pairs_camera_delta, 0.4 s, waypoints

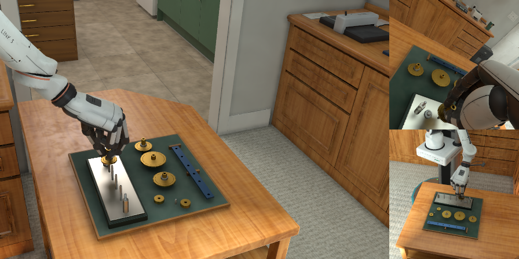R -236 55 1166, 0 83 55, 99 -9 14, 0, tips 21 56 176, 34 78 178, 8 75 177, -15 60 80, -31 59 72. Base. Camera 792, 7 -85 -53

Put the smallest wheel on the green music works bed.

position x=-1 y=+8 z=+5 rotation rx=+0.0 ry=+0.1 rz=+0.0 thumb thumb_x=+2 thumb_y=+8 thumb_z=-3 index index_x=-2 index_y=-9 index_z=-3 middle middle_x=+0 middle_y=-1 middle_z=+0 ring ring_x=+0 ring_y=+0 ring_z=+0 little little_x=+1 little_y=-1 little_z=+0 | base forward=+0 left=+0 turn_left=+0.0
